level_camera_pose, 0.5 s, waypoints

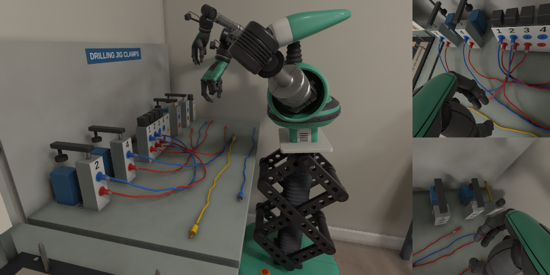R -35 65 1256, 9 96 -27, -50 28 82, 25, tips 15 27 124, 24 67 125, 6 67 125, -10 40 66, -21 39 59. L 31 184 945, 20 96 19, 83 -27 48, 25, tips 15 -27 124, 24 -66 125, 6 -67 125, -10 -40 66, -22 -39 60. Base. Camera 1310, 0 35 94, 100 0 0
R491516564509596473450528582025t500500500i500500500m500500500r500500500l500500500 L508546486520596519583473548025t500500500i500500500m500500500r500500500l500500500 B500500500

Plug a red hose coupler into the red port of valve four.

R491516563509596473450527582025l501500499 L508546486520596519583473548024i500499500 B500477500
